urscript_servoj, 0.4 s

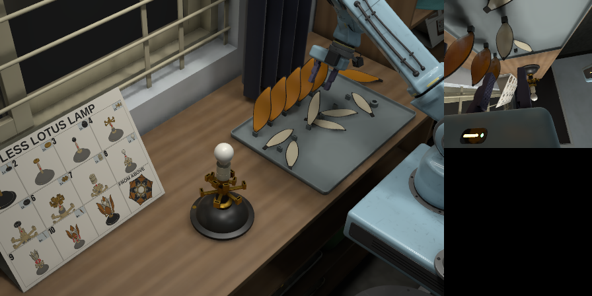R joints -4 56 -47 109 39 90 161, 491 -136 160, -1 52 -86, -100 -1 0, 41. Torso joints 532. Base. Camera -202 1042 1139, 50 -55 -67, -73 -69 2
servoj([-0.0644, 0.9828, -0.8238, 1.8959, 0.6887, 1.5674, 2.8154])
rq_move(111)
set_torso([0.532])
set_base([0.000, 0.000, 0.0000])

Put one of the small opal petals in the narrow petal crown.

servoj([-0.0222, 1.0402, -0.8065, 1.8677, 0.7226, 1.5587, 2.7898])
